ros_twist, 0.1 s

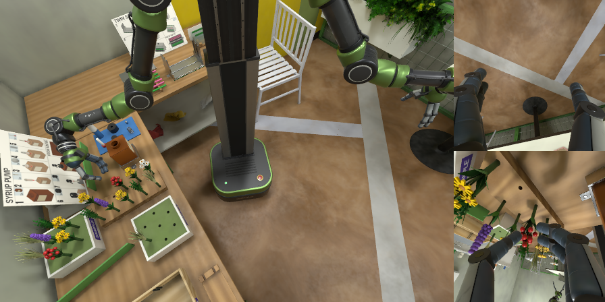R 316 -636 168, 35 46 -82, -94 19 -29, 23, tips 0 -21 145, 12 19 147, -12 20 147. L 253 739 191, 0 0 -100, -100 0 0, 126, tips 0 75 145, 12 -74 147, -12 -74 147. Base. Camera 751 -83 942, -51 0 -86, 13 99 -8

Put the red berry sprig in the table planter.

right_twist: {linear: {x: 0.047, y: 0.073, z: -0.150}, angular: {x: 0.00, y: -0.01, z: -0.04}}
right_gripper: {position: 0.023}
right_thumb: {thumb_x: 0.000, thumb_y: 0.000, thumb_z: 0.000}
right_index: {index_x: 0.000, index_y: 0.000, index_z: 0.000}
right_middle: {middle_x: 0.000, middle_y: 0.000, middle_z: 0.000}
left_twist: {linear: {x: 0.000, y: 0.000, z: 0.000}, angular: {x: 0.00, y: 0.00, z: 0.00}}
left_gripper: {position: 0.126}
left_thumb: {thumb_x: 0.000, thumb_y: 0.000, thumb_z: 0.000}
left_index: {index_x: 0.000, index_y: 0.000, index_z: 0.000}
left_middle: {middle_x: 0.000, middle_y: 0.000, middle_z: 0.000}
cmd_vel: {linear: {x: 0.000, y: 0.000}, angular: {z: 0.00}}
